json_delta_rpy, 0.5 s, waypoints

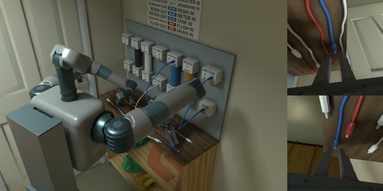R 526 -241 46, -18 -62 -77, 96 -28 0, 22. L 687 320 46, 18 61 -77, -96 28 0, 21. Base. Camera -459 -746 1042, 69 50 -52, 58 -81 -2

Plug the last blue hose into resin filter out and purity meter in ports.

{"right": {"position": {"x": 0.2, "y": 0.4, "z": -27.8}, "rotation": {"roll": -0.4, "pitch": 0.0, "yaw": 0.2}}, "left": {"position": {"x": 0.3, "y": -0.2, "z": -27.9}, "rotation": {"roll": -0.1, "pitch": 0.1, "yaw": 0.1}}, "base": {"forward": 0.1, "left": 0.1, "turn_left": 0.0}}
